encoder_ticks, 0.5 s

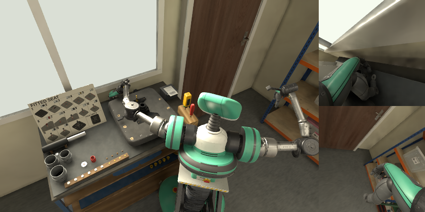R joints 107 86 -51 112 -102 96 -155, 490 -430 1015, -2 -14 -99, 99 -14 0, 62, tips 15 9 124, 21 85 126, 4 86 125, -12 86 122, -28 87 110. L joints 115 74 -109 53 60 -73 74, 503 750 771, -9 4 -100, -4 -100 -3, 13, tips 17 -27 107, 18 -67 108, 6 -44 75, -10 -40 66, -21 -39 60. Torso joints 107. Base. Camera -605 170 1914, 70 13 -71, 20 -98 2
3263,3031,1463,3318,885,3143,288,62,15,9,124,21,85,126,4,86,125,-12,86,122,-28,87,110,3361,2887,812,2655,2726,1221,2888,13,17,-27,107,18,-67,108,6,-44,75,-10,-40,66,-21,-39,60,107,0,0,2048

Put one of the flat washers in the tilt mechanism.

3264,3028,1463,3318,883,3144,289,62,15,8,124,21,85,126,4,86,125,-12,86,122,-28,90,109,3345,2881,813,2645,2732,1233,2892,13,17,-27,106,18,-67,108,6,-44,75,-10,-40,67,-21,-39,60,107,0,0,2048
